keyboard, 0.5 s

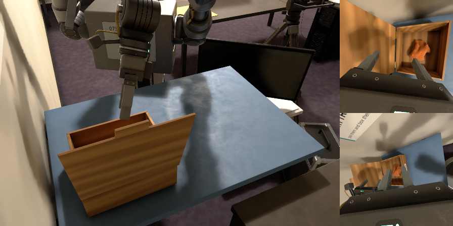R -267 290 695, -18 81 -56, -36 48 80, 26. L -102 391 462, -19 86 -48, -19 45 87, 90. Base. Camera 652, 0 66 75, 100 0 0

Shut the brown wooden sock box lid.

L> d34 r76 s62 k14 q4 j7
